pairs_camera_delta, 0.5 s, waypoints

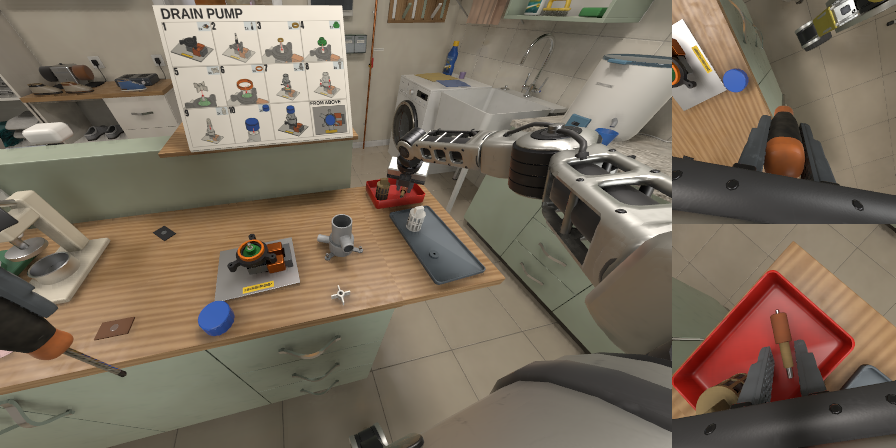R 227 -121 747, 17 37 91, 92 27 -28, 24. L -270 82 182, 2 73 68, -38 64 -67, 29. Base. Head -20 44. Camera 473, 0 -72 -69

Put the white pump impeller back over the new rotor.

R: position x=-10 y=-55 z=-75 rotation rx=-0.8 ry=-0.2 rz=+0.9 | L: position x=+0 y=+0 z=+0 grip=-29 | base forward=+0 left=+0 turn_left=+0.0 | head pan=+0.1 tilt=+0.0
